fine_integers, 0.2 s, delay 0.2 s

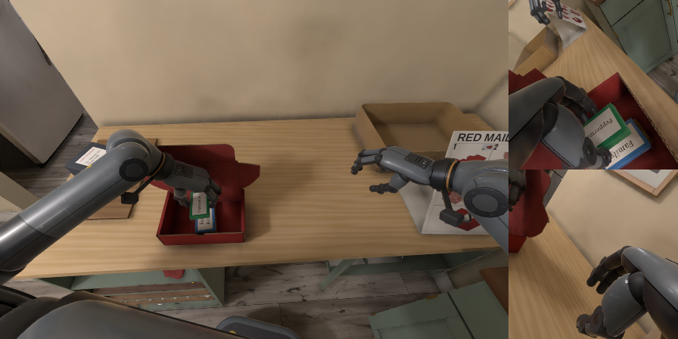R 500 -187 989, 23 30 -93, 58 72 38, 41, tips 17 18 123, 26 76 124, 6 76 124, -13 40 67. L 392 219 912, 1 1 -100, -33 95 0, 45, tips 16 -14 124, 26 -76 125, 6 -75 125, -14 -43 56. Base. Head 12 50. Camera 126 16 1409, 63 13 -77, 21 -98 0
49969,-18716,98869,9820,28066,5512,4149,1663,1800,12313,2621,7614,12429,560,7584,12442,-1308,3996,6652,39238,21917,91181,-5161,30878,93,4497,1617,-1374,12352,2615,-7555,12454,560,-7488,12480,-1354,-4258,5636,0,0,0,2071,8731

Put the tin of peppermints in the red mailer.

49943,-18752,98868,9821,28065,5525,4159,1670,1778,12314,2665,7616,12427,560,7633,12436,-1325,4019,6716,39239,21993,88777,-5158,30886,112,2972,1720,-2978,12153,2619,-6795,12352,560,-6681,12280,-1338,-4221,5691,0,2,-4,2064,8730
